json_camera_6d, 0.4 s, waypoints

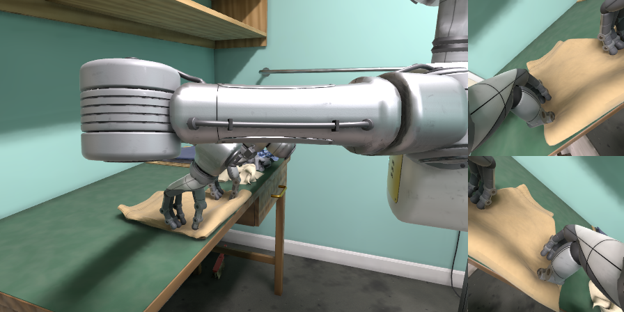R -29 121 938, 1 97 25, -93 -9 36, 28, tips 15 28 134, 25 72 135, 6 72 135, -12 73 131. L -115 165 767, 2 97 25, 88 10 -46, 27, tips 15 -29 134, 24 -71 135, 6 -73 135, -11 -73 131. Base. Camera 1171, -1 -97 -25
{"right": {"position": [-0.029, 0.121, 0.938], "rotation": [-0.372, 0.236, -0.898, -0.928, -0.088, 0.362], "gripper": 0.028, "thumb": [0.015, 0.028, 0.134], "index": [0.025, 0.072, 0.135], "middle": [0.006, 0.072, 0.135], "ring": [-0.012, 0.073, 0.131]}, "left": {"position": [-0.115, 0.165, 0.767], "rotation": [0.467, -0.231, 0.854, 0.884, 0.104, -0.455], "gripper": 0.027, "thumb": [0.015, -0.029, 0.134], "index": [0.024, -0.071, 0.135], "middle": [0.006, -0.073, 0.135], "ring": [-0.011, -0.073, 0.131]}, "base": [0.000, 0.000, 0.000]}

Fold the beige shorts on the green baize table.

{"right": {"position": [-0.019, 0.124, 0.934], "rotation": [-0.372, 0.238, -0.897, -0.928, -0.067, 0.367], "gripper": 0.017, "thumb": [0.016, 0.038, 0.132], "index": [0.024, 0.067, 0.134], "middle": [0.006, 0.070, 0.135], "ring": [-0.012, 0.068, 0.131]}, "left": {"position": [-0.105, 0.167, 0.761], "rotation": [0.467, -0.228, 0.854, 0.884, 0.095, -0.458], "gripper": 0.029, "thumb": [0.014, -0.027, 0.134], "index": [0.024, -0.070, 0.135], "middle": [0.006, -0.072, 0.136], "ring": [-0.011, -0.073, 0.131]}, "base": [0.000, 0.000, 0.000]}
